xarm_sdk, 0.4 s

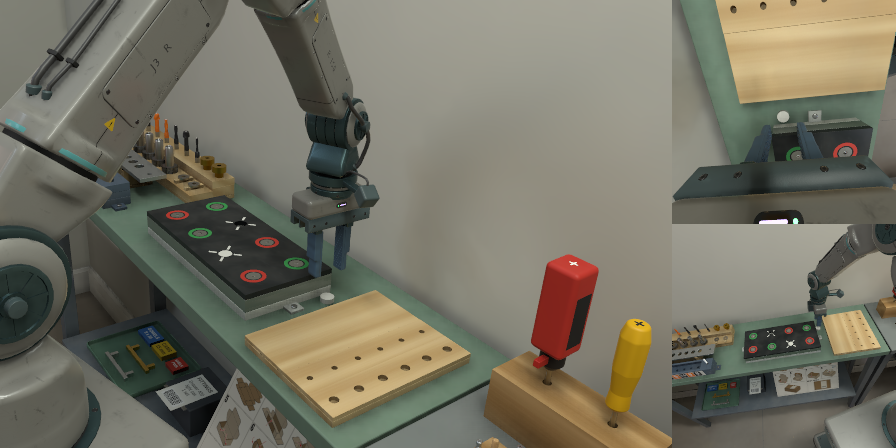R 574 44 64, 0 0 -100, -97 23 0, 36. Base. Camera -146 -526 552, 72 56 -42, 63 -77 6
arm.set_servo_cartesian([573.8, 44.3, 63.8, 179.9, -0.2, -103.6])
arm.set_gripper_position(278)
base.move(0.0, 0.0, 0.0)

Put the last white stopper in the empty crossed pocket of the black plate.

arm.set_servo_cartesian([574.0, 43.2, 52.8, 179.9, -0.2, -103.7])
